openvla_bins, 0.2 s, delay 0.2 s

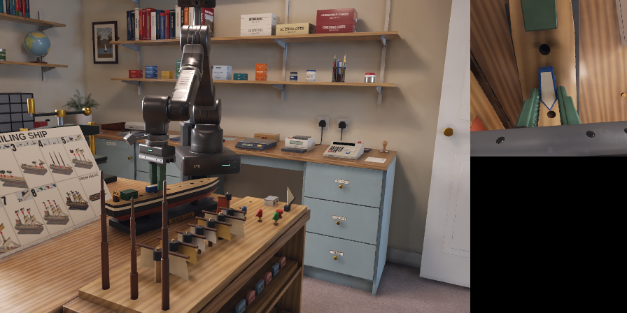R -229 84 1151, -2 98 18, -76 -13 63, 23. Base. Camera 403, 3 -98 -18

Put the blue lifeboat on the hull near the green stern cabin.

128 128 128 128 128 128 34 128 128 128
